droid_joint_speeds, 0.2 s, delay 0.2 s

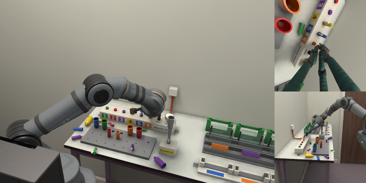R joints -74 122 55 66 42 62 -87, 630 -138 928, 71 22 -66, 6 92 38, 15. Torso joints 701. Base. Camera -390 -394 1641, 82 27 -50, 32 -95 2

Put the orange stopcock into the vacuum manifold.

[-0.01, 0.00, 0.08, -0.01, 0.07, -0.05, -0.06, 1.00, 0.000, 0.000, 0.000, 0.00]
